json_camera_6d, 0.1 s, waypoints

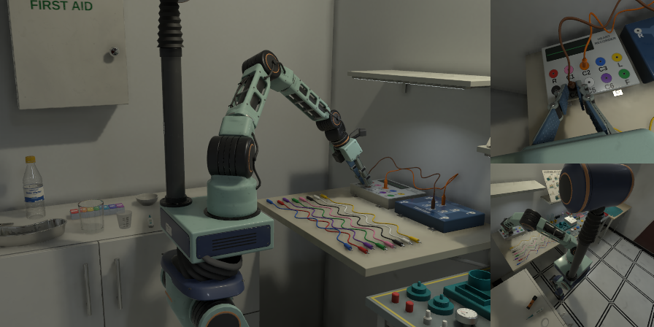R 437 59 1879, 54 74 41, 42 18 -89, 21. Base. Camera 555, 0 -97 -23
{"arm": {"position": [0.437, 0.059, 1.879], "rotation": [0.730, -0.650, 0.209, 0.419, 0.184, -0.889], "gripper": 0.021}, "base": [0.000, 0.000, 0.000]}

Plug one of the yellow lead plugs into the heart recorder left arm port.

{"arm": {"position": [0.424, 0.038, 1.868], "rotation": [0.728, -0.652, 0.213, 0.419, 0.178, -0.890], "gripper": 0.021}, "base": [0.000, 0.000, 0.000]}
